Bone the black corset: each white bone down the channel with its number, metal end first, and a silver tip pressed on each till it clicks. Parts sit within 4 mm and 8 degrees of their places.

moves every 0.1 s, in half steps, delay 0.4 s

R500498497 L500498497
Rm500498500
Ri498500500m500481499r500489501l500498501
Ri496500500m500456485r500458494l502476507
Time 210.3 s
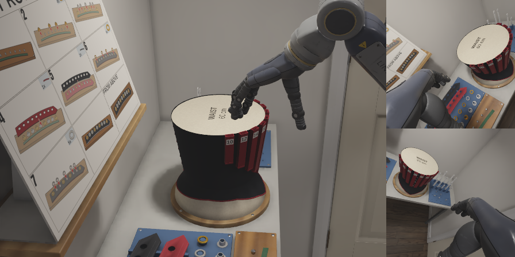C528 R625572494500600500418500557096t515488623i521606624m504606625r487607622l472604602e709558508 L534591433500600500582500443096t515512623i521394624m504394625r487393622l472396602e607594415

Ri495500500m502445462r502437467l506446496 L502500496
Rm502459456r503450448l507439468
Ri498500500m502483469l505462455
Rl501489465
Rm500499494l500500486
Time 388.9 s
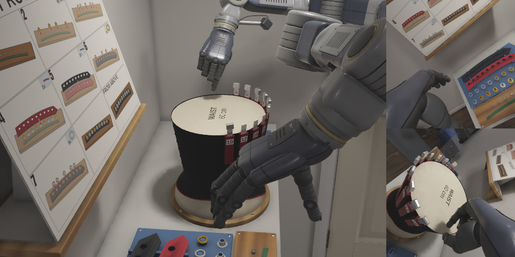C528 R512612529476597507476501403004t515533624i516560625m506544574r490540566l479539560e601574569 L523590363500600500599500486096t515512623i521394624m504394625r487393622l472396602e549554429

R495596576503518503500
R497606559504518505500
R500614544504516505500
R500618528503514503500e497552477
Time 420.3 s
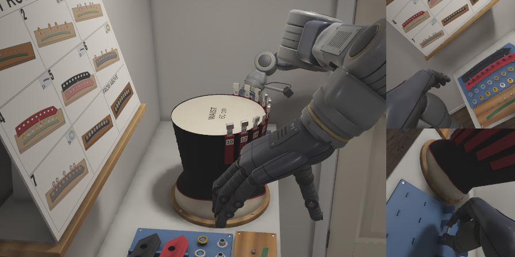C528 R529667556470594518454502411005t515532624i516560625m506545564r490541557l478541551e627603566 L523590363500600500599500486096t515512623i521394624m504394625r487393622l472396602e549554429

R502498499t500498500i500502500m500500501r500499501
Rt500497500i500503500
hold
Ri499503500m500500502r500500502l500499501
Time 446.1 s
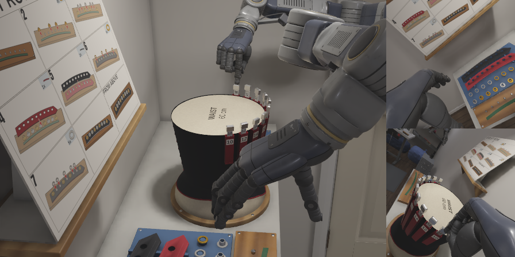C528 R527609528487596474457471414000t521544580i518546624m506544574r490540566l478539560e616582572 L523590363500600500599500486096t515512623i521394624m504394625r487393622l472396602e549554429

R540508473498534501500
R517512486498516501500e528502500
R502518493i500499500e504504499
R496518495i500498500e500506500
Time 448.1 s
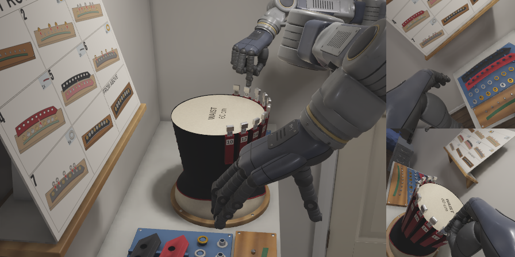C528 R534609523481596479435472430000t521544580i517549625m506544574r490540566l478539560e632581574 L523590363500600500599500486096t515512623i521394624m504394625r487393622l472396602e549554429

R515512480498516501500i500499500
R499518493
R497520497
R499520498
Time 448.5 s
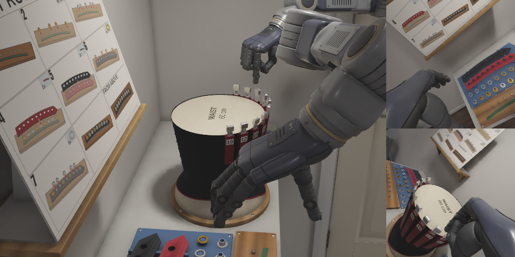C528 R540606518477596485420472446000t521544580i517549625m506544574r490540566l478539560e640572575 L523590363500600500599500486096t515512623i521394624m504394625r487393622l472396602e549554429

R503524497
R503530497
R502534499
R499530498
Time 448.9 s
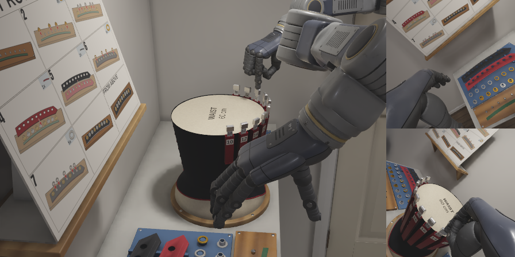C528 R540608516475596485418471450000t521544580i517548624m506544574r490540566l478539560e641570575 L523590363500600500599500486096t515512623i521394624m504394625r487393622l472396602e549554429

hold
Ri500501500
hold
R504524502i500502501
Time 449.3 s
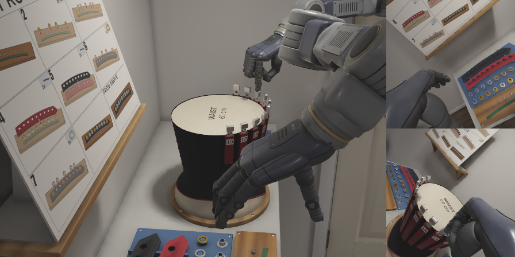C528 R539610516474595485419470450000t521544580i517547624m506544574r490540566l478539560e641572575 L523590363500600500599500486096t515512623i521394624m504394625r487393622l472396602e549554429

R507510502i499504501
R507494502i499503501e497484500
R509478498500504497500i500501500
R512466490502510499500i500502501
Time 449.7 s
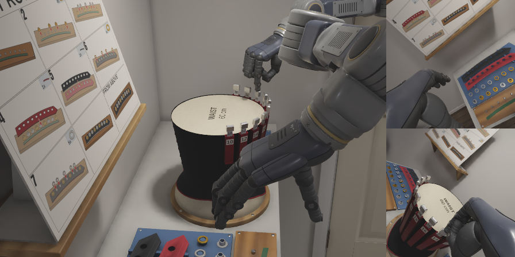C528 R539610516474595485419470450000t521544580i517546624m506544574r490540566l478539560e641572575 L523590363500600500599500486096t515512623i521394624m504394625r487393622l472396602e549554429

R519476476502522499500i500502501e503448500
R522494461500532500500i500502501e491476502
R520504458500534500500i499500500e474520506
R511508473498526501500i500499500e471544503 Le500500500
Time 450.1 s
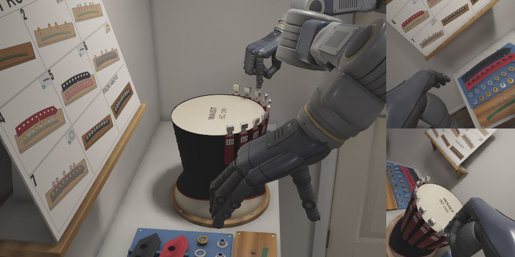C528 R540607516476596486417472452000t521544580i517547624m506544574r490540566l478539560e641569575 L523590363500600500599500486096t515512623i521394624m504394625r487393622l472396602e549554429

R501512489498514501500e479544499
R499516496500506500500e488528502
R502518496
R502518496
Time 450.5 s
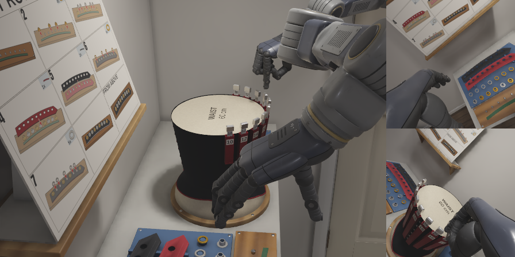C528 R544606509475596491409473468000t521544580i517548625m506544574r490540566l478539560e640565575 L523590363500600500599500486096t515512623i521394624m504394625r487393622l472396602e549554429

R502524499
R500530500
R497528500
R500528500
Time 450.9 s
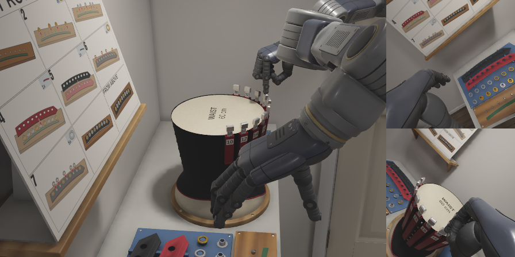C528 R544608508473596492408472474000t521544580i517548624m506544574r490540566l478539560e637571575 L523590363500600500599500486096t515512623i521394624m504394625r487393622l472396602e549554429

hold
hold
R501524502
R503512500
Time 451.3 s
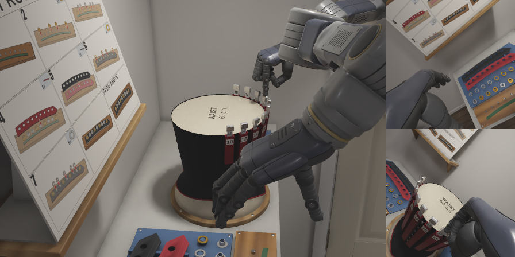C528 R543610508471595492408470474000t521544580i517547624m506544574r490540566l478539560e637574575 L523590363500600500599500486096t515512623i521394624m504394625r487393622l472396602e549554429

R506494501
R507478496500504497500
R510466487500512500500
R514478463502528499500e422506502
R512498446502542499500
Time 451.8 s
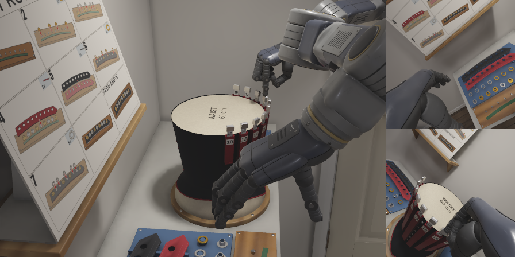C528 R544610508472596492408471474000t521544580i517548625m506544574r490540566l478539560e637573575 L523590363500600500599500486096t515512623i521394624m504394625r487393622l472396602e549554429

R504508458498536501500
R499512480500518503500e435524484
R502516493501506502500e477526491
R503518497
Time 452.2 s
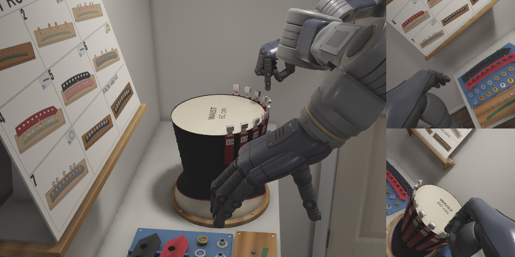C528 R545605505473596495405473484000t521544580i517548624m506544574r490540566l478539560e629572575 L523590363500600500599500486096t515512623i521394624m504394625r487393622l472396602e549553429

R502518499
R500524500500500497500
R497530500
R497534500
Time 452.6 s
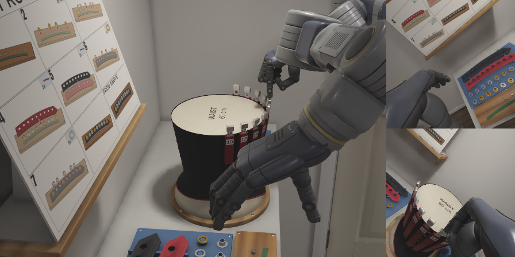C528 R545608499472596500404472501000t521544580i517548624m506544574r490540566l478539560e613577573 L523590363500600500599500486096t515512623i521394624m504394625r487393622l472396602e549554429

R497530500
hold
hold
hold
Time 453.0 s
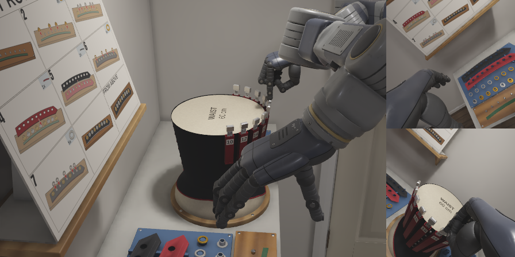C528 R545610499471596500404471501000t521544580i517548625m506544574r490540566l478539560e613579572 L524590363500600500599500486096t515512623i521394624m504394625r487393622l472396602e549553429

R504510502
R506494501
R506478495500504497500i499500500
R507466486500510500500e446470488
